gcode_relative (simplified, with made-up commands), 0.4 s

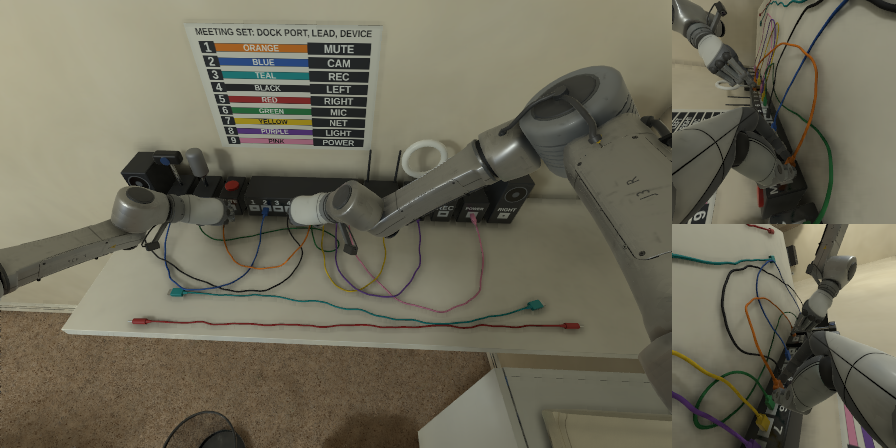R 669 67 81, 65 -3 -76, 5 100 0, 3, tips 16 37 134, 17 64 136, 7 48 68, -11 47 60. L 716 306 42, 71 -3 -70, 4 100 0, 3, tips 16 -36 135, 18 -63 136, 7 -49 67, -11 -47 60. Base. Head 0 47. Camera 137 2 634, 68 0 -73, 0 -100 0

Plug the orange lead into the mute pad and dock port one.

T1 G91 G1 X0.0 Y0.0 Z0.0 A0.0 B0.0 C0.0 S0.0
T2 G91 G1 X2.9 Y-0.2 Z1.5 A-6.7 B0.7 C4.5 S0.0
